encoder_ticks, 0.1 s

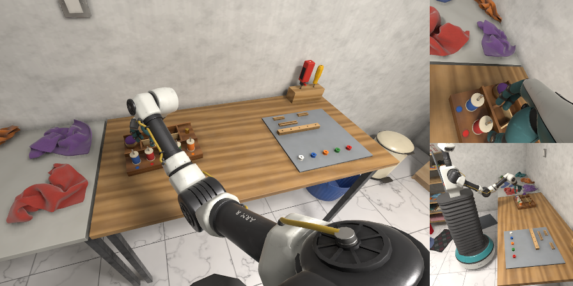R joints 47 0 72 15 -82 -20, 658 -184 927, 0 2 -100, 92 40 1, 44, tips 15 17 125, 24 77 126, 6 76 125, -10 40 65, -22 39 59. Torso joints 348. Base. Head -37 43. Camera 77 -53 1452, 56 -44 -70, -60 -80 2
2586,2049,2863,2218,1112,1815,44,15,17,125,24,77,126,6,76,125,-10,40,65,-22,39,59,348,0,0,2048,1629,2532

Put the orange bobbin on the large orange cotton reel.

2587,2053,2860,2224,1113,1814,44,15,17,125,24,77,126,6,76,125,-10,40,65,-21,39,59,348,2,-9,2033,1630,2533
